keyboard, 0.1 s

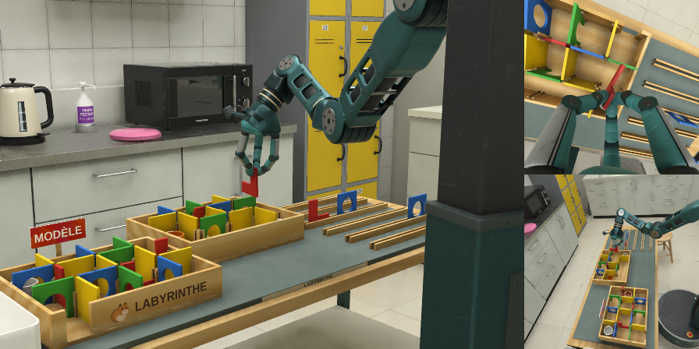R -14 314 1567, -11 98 14, 86 3 51, 2, tips 0 -13 153, 6 4 150, -6 4 150. Base. Camera 486, 0 20 98, 100 0 0

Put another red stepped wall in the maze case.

> a4 f2 s5 q3 j1 x2
